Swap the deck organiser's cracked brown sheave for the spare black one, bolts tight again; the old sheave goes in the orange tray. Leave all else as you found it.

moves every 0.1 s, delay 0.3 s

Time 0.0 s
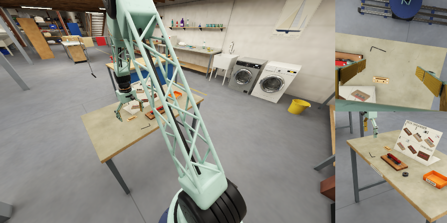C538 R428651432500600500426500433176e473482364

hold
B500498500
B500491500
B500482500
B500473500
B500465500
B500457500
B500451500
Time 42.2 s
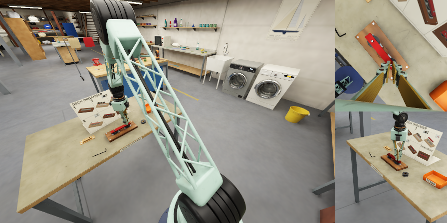C538 R410672435499600500499500600007e458499373

R500500501500462500500
R500500501500461500500
R500500501501461500500
R500500501501461500500
R500500501501461500500
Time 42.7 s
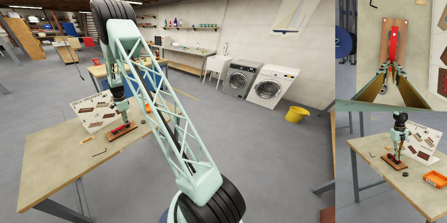C538 R410672435499600499430500572007e458499373

R500500501500461500500
R500500501500461500500
R500500501501461500500
R500500501501461500500
R500500501501461500500
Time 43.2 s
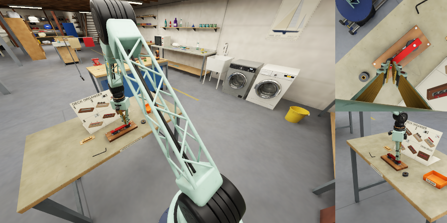C538 R410672435499600499400499504007e458499373

R500500501500461500500
R500500501501461500500
R500500501501461500500
R500500501501461500500
R499500501500461500500
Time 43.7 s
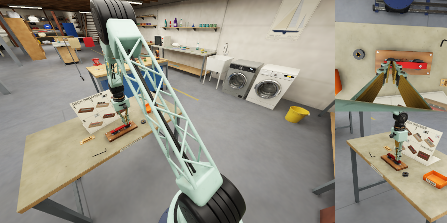C538 R410672435499600500425499434007e458499373

R499500501500461500500
R500500501501461500500
R500500501501461500500
R500500500501461500500
R499500500500461500500
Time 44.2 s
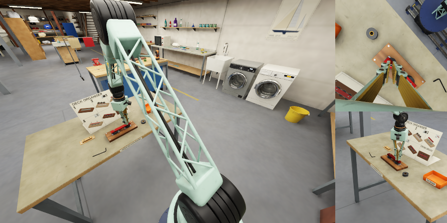C538 R410672435500600499490499400007e458499373

R500500500500460500500
R500501500500461500500
R500500500500461501500
R500500500500461500500
R500500500500461500500
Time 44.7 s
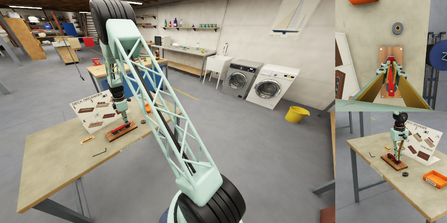C538 R410672435500600500562500422007e457499373

R500500500500461500500
R500500500500461500500
R500500500500464500500
R500500500500469500500
R500500500500478501500
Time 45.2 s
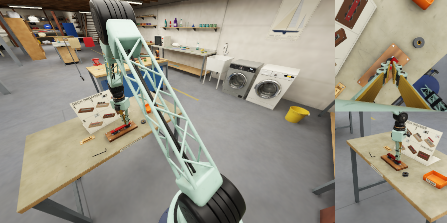C538 R410672435500600500599500486007e457499373

hold
R500500500500498500500
hold
hold
hold
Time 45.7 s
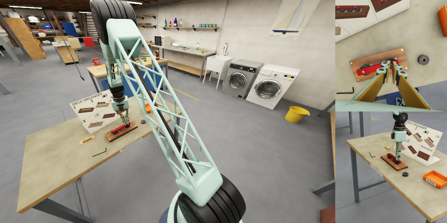C538 R410672435499600500594501533007e458499373

hold
R500501500
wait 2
R498489499
R494479497500503500500
R483480491500515500500
R472492487500528500500
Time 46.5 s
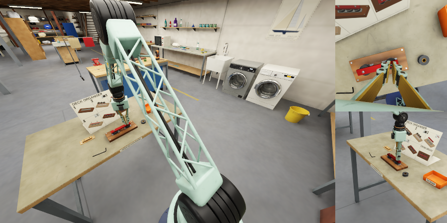C538 R410672435500600500594500533007e457499373

R465499484499534499500
R464499483500535500500
R464499483500534501500
R463499483500535501500
R463501483499535501500
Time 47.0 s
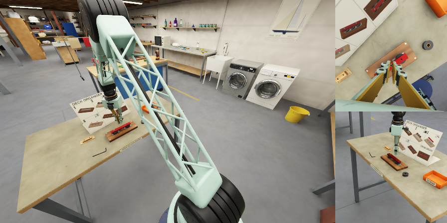C538 R397665429501600500600499491007e453497367

R464501483500534501500
R464500483500534501500
R464499483500534501500
R464501482500534501500
R464500482500535501500
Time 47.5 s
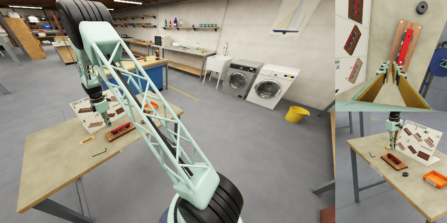C538 R377665420501600500572500431007e441501361

R464500483500535501500
R464500483500534501500
R464500483500534502500
R463500483500534502500
R464500483500534501500
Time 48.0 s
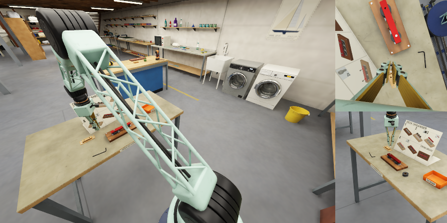C538 R357665410501600500514500401007e430506354

R465502483500535501500
R467505485500535501500
R473511488500527502500
R482520491500515502500
R490523495500506502500
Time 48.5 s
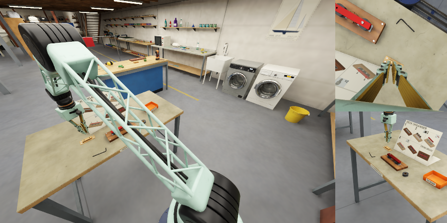C538 R337665401501600500449501414007e420514348

R497521498
R500515500500500501500
R501509500
hold
hold
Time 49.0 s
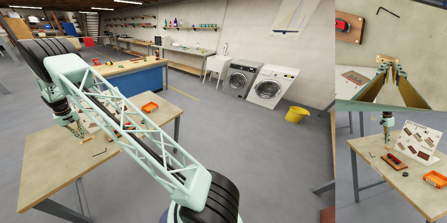C538 R330675397500600500433500426007e413522347

R500500500
hold
hold
R500503500
R500509499
R500513499
